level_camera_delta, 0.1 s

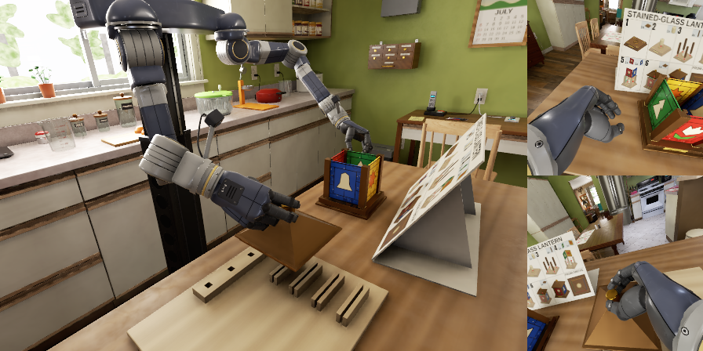R 31 266 481, 68 57 45, 55 0 -83, 18, tips 15 29 124, 25 61 125, 5 62 125, -9 40 61, -19 35 59. L 314 341 973, -19 73 -65, -96 -1 28, 16, tips 15 -31 124, 21 -62 126, 4 -62 125, -12 -63 122, -28 -65 109. Base. Camera 439, -2 39 92, 100 5 0

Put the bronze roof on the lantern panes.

R528482542500498500485t504530488i496485494m501485493r500500500l501500500 L500500500500500500499t500500500i500500500m500500500r500500500 B500500500
